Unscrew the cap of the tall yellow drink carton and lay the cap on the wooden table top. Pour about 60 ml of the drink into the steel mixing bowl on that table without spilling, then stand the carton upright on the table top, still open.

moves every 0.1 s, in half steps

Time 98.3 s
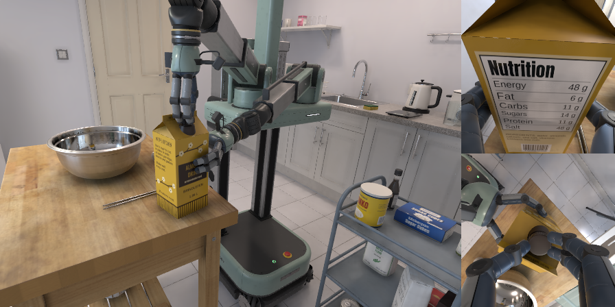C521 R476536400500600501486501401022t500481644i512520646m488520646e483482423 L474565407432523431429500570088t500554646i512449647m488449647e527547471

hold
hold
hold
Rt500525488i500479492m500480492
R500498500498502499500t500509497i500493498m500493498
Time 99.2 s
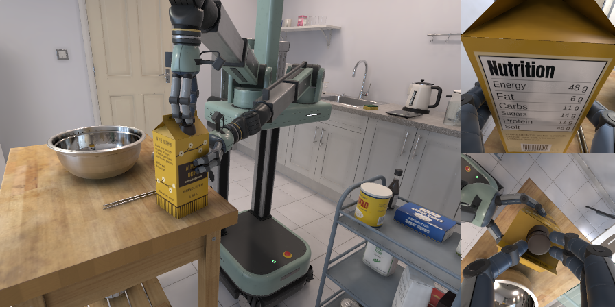C521 R476536400499600501480501402030t500476645i512524646m488523647e483482423 L474565407432523431429500570088t500554646i512448647m488448647e527547471

R503498499505580510500i500502500
R505498498506596513500
R505498498506596513500
R505498498507586511500
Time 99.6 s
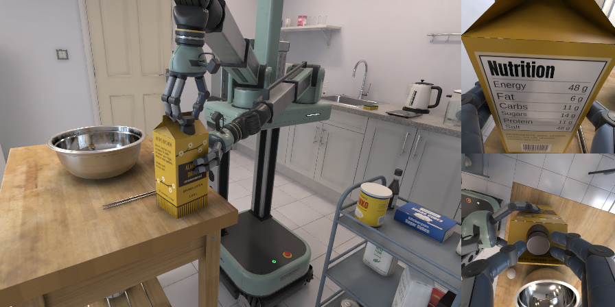C521 R476536400494600506435501424033t500475645i512525646m488524647e486482420 L474565407431523431429500570088t500554646i512449647m488449647e527547471

R503498499504560508500
hold
hold
hold
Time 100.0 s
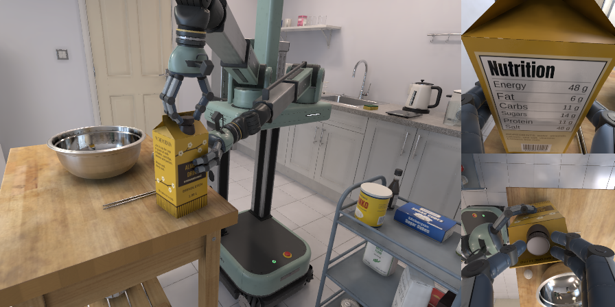C521 R476536400493599508421500439033t500475645i512525646m488524647e486482418 L473565407431523431429500571088t500554646i512449647m488449647e527547471

hold
Rt500503501i500496501m500495500
R504498500500498500500
Rt500504500i500496500m500495500
R503498499500494500500t500501500i500499500m500499500
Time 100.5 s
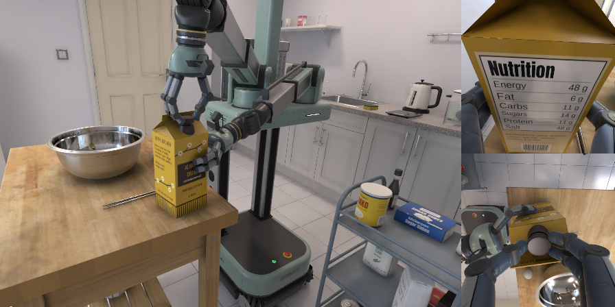C521 R476535400493599508421500438027t500477646i512522647m488522647e487482418 L473565408431523431429500571088t500554646i512449647m488449647e527547471

R502498501500480500500t500506498i500495498m500494498
R502498501500464500500t500513495i500491497m500489496
R502498501500444500500t500517493i500488496m500486495
R504498501500428500500t500516494
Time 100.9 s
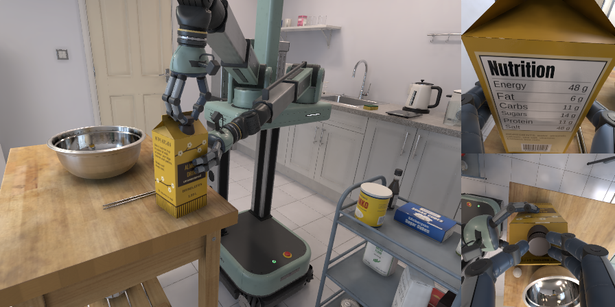C521 R476536400492599506436500423023t500479645i512519646m488520646e487482419 L473565407431523431429500571088t500554646i512449647m488449647e527547471

R502496501500416500500t500511496i500494498m500490497
R502496501500414500500
R502498501500422500500
R502498501500434500500
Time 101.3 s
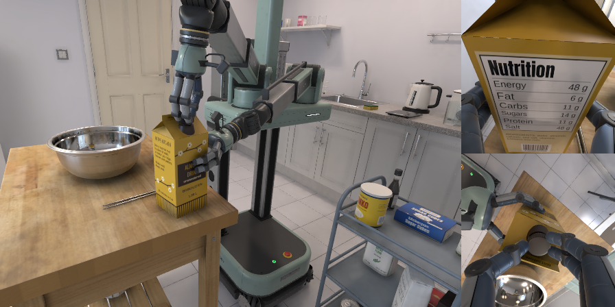C521 R476535400490599502477500403024t500479645i512519646m488520646e488482422 L473565407431523431429500571088t500554646i512449647m488449647e527547471

R502498501500456500500
hold
hold
hold
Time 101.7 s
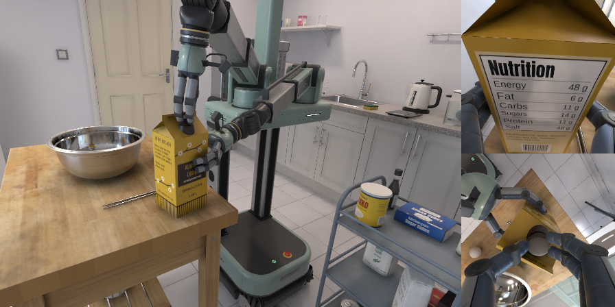C521 R476535400490600501492500400024t500479645i512519646m488520646e488482423 L473565407431523431429500571088t500554646i512449647m488449647e527547471

hold
Rt500508498i500495499m500492498
Rt500503499i500498499m500497499
Rt500499500i500501500m500501500
R501498498499504502500t500497500i500503500m500503500
R501498498499518502500t500497500i500504500m500505500
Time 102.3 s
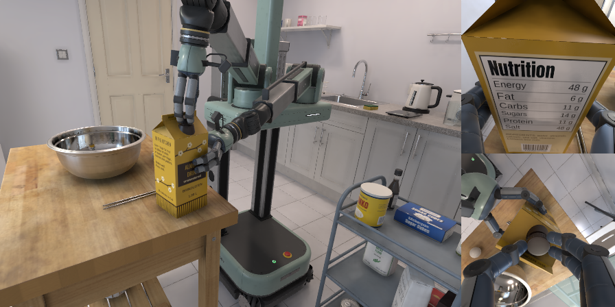C521 R476535400490599501491500400028t500476645i512520646m488522647e488482423 L473565407431523431429500571088t500554646i512449647m488449647e527547471

R503498499500538500500m500504500
R503498499500558500500
R503498499500574500500
R503498499500582500500i500502500m500501500
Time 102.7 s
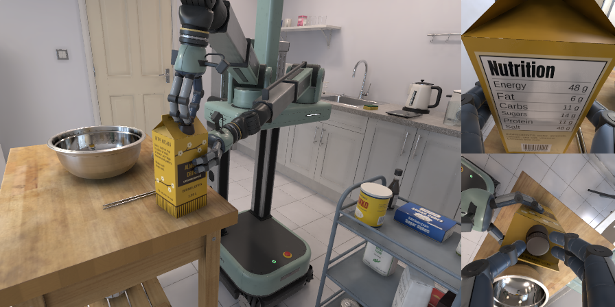C521 R476535400490599503465500406033t500474645i512523646m488525647e488482421 L473565408431523431429500571088t500554646i512449647m488449647e527547471

R503498499500586500500t500499500i500503501
R503498499500578500500
R503498499502566501500t500499500
R503500499500544500500t500499500i500501500
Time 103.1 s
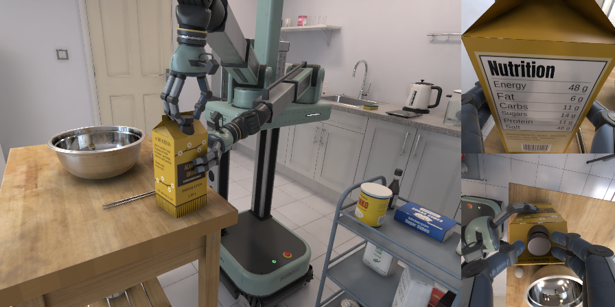C521 R476535400493599507428500431035t500473645i512526647m488526647e487482419 L473565408431523431429500571088t500554646i512449647m488449647e527547471

hold
R502498501500508500500
hold
hold
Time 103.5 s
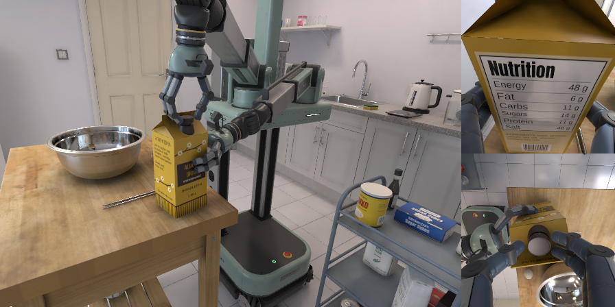C521 R476535400494599508421500439036t500473645i512526646m488526647e486482418 L473565408431523431429500571088t500554646i512449647m488449647e527547471

hold
Rt500504500i500495500m500495500
R504498500500498500500
Rt500504500m500495500
R504498500500494500500t500504500i500495500m500495500
